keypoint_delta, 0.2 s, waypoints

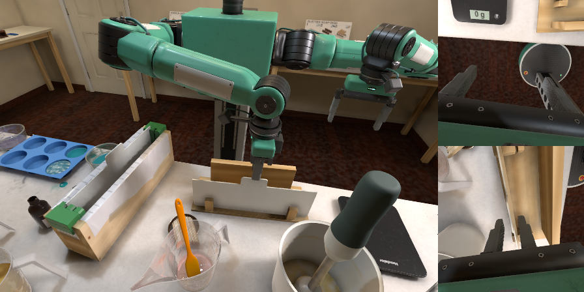R 105 407 420, -1 100 0, 12 0 99, 24. L 390 330 551, 0 100 0, -95 0 32, 110. Base. Camera 582, 1 61 79, 100 -2 0

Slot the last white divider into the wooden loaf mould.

R500521501501500499501500499 L500500500 B500500500
